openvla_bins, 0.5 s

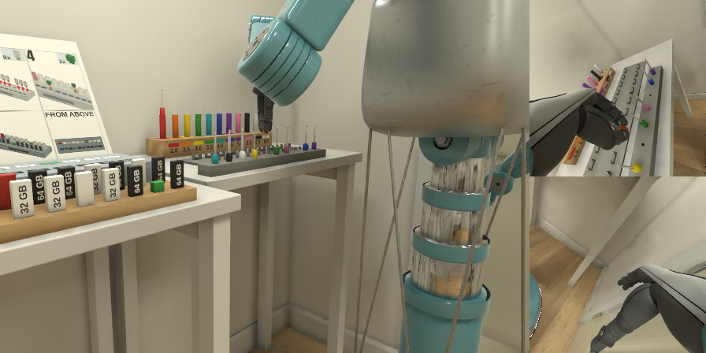R 524 182 1166, -3 98 20, -61 -17 78, 96, tips 15 -12 123, 21 106 124, 4 106 125. L 2 -119 971, -2 98 20, 11 20 -97, 5, tips 16 -36 124, 24 -55 125, 6 -56 125. Base. Camera 962, 2 -98 -19

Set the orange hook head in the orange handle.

128 128 128 128 128 128 255 128 128 128 128 128 128 128 128 128 67 86 168 130 109 124 0 128 126 128 128 128 128 128 128 128 128 128 128
